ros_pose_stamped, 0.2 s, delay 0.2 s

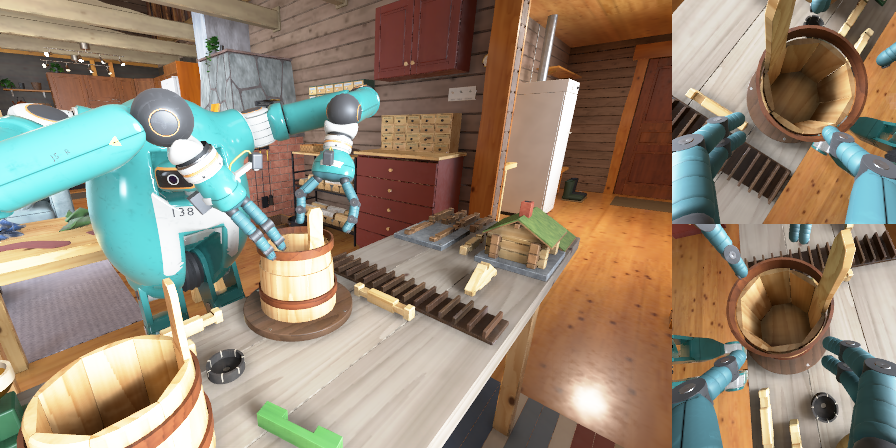R 428 -11 173, -1 52 -85, 99 -9 -6, 84, tips 0 -51 146, 12 50 147, -12 50 147. L 429 140 170, 10 -37 -92, -84 -52 12, 85, tips 0 52 146, 12 -51 147, -12 -50 147. Base. Camera 888 -268 364, -68 66 -31, 70 72 -1
right_pose: {position: {x: 0.4283, y: -0.0112, z: 0.1732}, orientation: {x: -0.715, y: -0.644, z: -0.179, w: 0.205}}
right_gripper: {position: 0.0845}
right_thumb: {thumb_x: 0.0000, thumb_y: -0.0515, thumb_z: 0.1457}
right_index: {index_x: 0.0115, index_y: 0.0500, index_z: 0.1468}
right_middle: {middle_x: -0.0115, middle_y: 0.0501, middle_z: 0.1467}
left_pose: {position: {x: 0.4289, y: 0.1403, z: 0.1699}, orientation: {x: 0.862, y: -0.468, z: 0.135, w: 0.140}}
left_gripper: {position: 0.0852}
left_thumb: {thumb_x: 0.0000, thumb_y: 0.0518, thumb_z: 0.1458}
left_index: {index_x: 0.0115, index_y: -0.0505, index_z: 0.1470}
left_middle: {middle_x: -0.0115, middle_y: -0.0504, middle_z: 0.1467}
base: {forward: 0.0000, left: 0.0000, turn_left: 0.000}

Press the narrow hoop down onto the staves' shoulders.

right_pose: {position: {x: 0.4285, y: -0.0112, z: 0.1731}, orientation: {x: -0.715, y: -0.644, z: -0.179, w: 0.205}}
right_gripper: {position: 0.0851}
right_thumb: {thumb_x: 0.0000, thumb_y: -0.0520, thumb_z: 0.1456}
right_index: {index_x: 0.0115, index_y: 0.0504, index_z: 0.1467}
right_middle: {middle_x: -0.0115, middle_y: 0.0505, middle_z: 0.1466}
left_pose: {position: {x: 0.4283, y: 0.1411, z: 0.1711}, orientation: {x: 0.773, y: -0.583, z: 0.168, w: 0.185}}
left_gripper: {position: 0.0858}
left_thumb: {thumb_x: 0.0000, thumb_y: 0.0521, thumb_z: 0.1458}
left_index: {index_x: 0.0115, index_y: -0.0509, index_z: 0.1469}
left_middle: {middle_x: -0.0115, middle_y: -0.0508, middle_z: 0.1467}
base: {forward: 0.0000, left: -0.0001, turn_left: 0.000}
